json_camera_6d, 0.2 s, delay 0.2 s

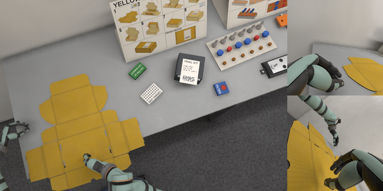R -214 268 1011, -29 -6 96, -84 -46 -28, 20, tips 13 22 105, 18 55 105, 3 55 105. L -509 139 1051, 78 -21 59, 40 89 -21, 4, tips 13 -31 105, 18 -47 105, 4 -48 105. Base. Camera 1932, 0 -28 -96
{"right": {"position": [-0.214, 0.268, 1.011], "rotation": [-0.453, 0.888, -0.081, -0.843, -0.456, -0.284], "gripper": 0.020, "thumb": [0.013, 0.022, 0.105], "index": [0.018, 0.055, 0.105], "middle": [0.003, 0.055, 0.105]}, "left": {"position": [-0.509, 0.139, 1.051], "rotation": [0.484, -0.400, -0.778, 0.399, 0.893, -0.210], "gripper": 0.004, "thumb": [0.013, -0.031, 0.105], "index": [0.018, -0.047, 0.105], "middle": [0.004, -0.048, 0.105]}, "base": [0.000, 0.000, 0.000]}

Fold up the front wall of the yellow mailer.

{"right": {"position": [-0.231, 0.300, 1.023], "rotation": [-0.440, 0.894, -0.083, -0.848, -0.444, -0.289], "gripper": 0.020, "thumb": [0.013, 0.023, 0.105], "index": [0.018, 0.055, 0.105], "middle": [0.003, 0.055, 0.105]}, "left": {"position": [-0.514, 0.110, 1.067], "rotation": [0.353, -0.445, -0.823, 0.433, 0.857, -0.278], "gripper": 0.005, "thumb": [0.013, -0.030, 0.104], "index": [0.018, -0.047, 0.105], "middle": [0.004, -0.047, 0.104]}, "base": [0.000, 0.000, 0.000]}
